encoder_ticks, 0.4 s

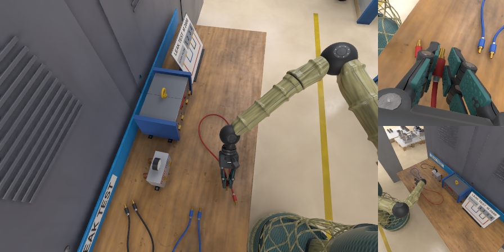R joints 109 57 51 113 -38 -48 95, 616 -165 121, -21 68 -71, 96 29 1, 17. Torso joints 712. Base. Camera 669 46 1066, 20 -40 -89, -94 -33 -6
3288,2697,2626,3333,1615,1503,3128,17,712,0,0,2048

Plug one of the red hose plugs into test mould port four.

3340,2819,2574,3313,1572,1585,3265,0,714,0,0,2048
